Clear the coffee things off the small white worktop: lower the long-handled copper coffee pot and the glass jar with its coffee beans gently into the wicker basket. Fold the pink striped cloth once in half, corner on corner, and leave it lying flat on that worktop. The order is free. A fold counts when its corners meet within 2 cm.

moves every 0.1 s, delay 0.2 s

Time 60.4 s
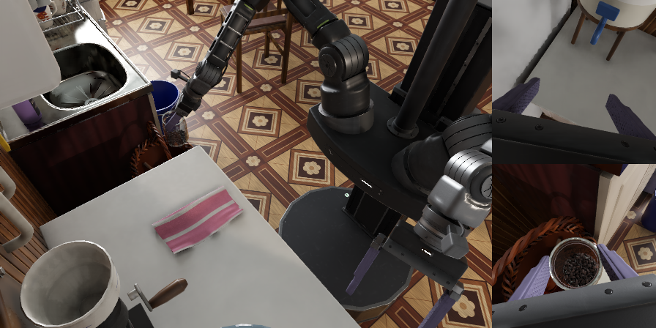C551 R434725486442581508513500599076e525611516 L560657296460578451423500564110e661575361

R500498500
hold
hold
hold
hold
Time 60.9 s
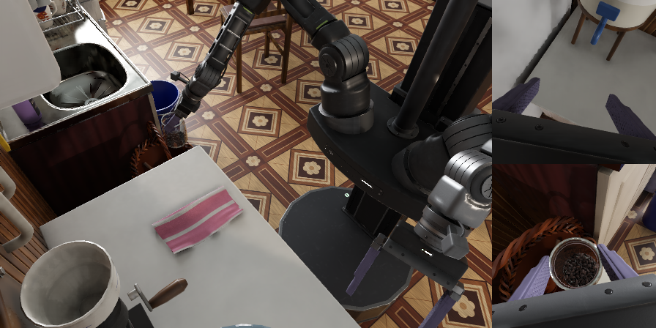C551 R434727487442581507513500599076e524615517 L560657296460578451423500564110e661575361

R495506493
R489515487
R486524484499500501500
R486531486
R489534491
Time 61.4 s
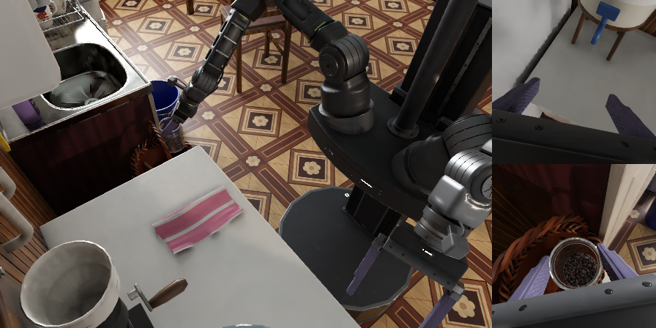C551 R430732483442581507513501599076e521619517 L560657296460578451423500564110e661575361

R492533495
R495531498501500500500
R496528499e494530497
R497525499 Le500501500
R497523499
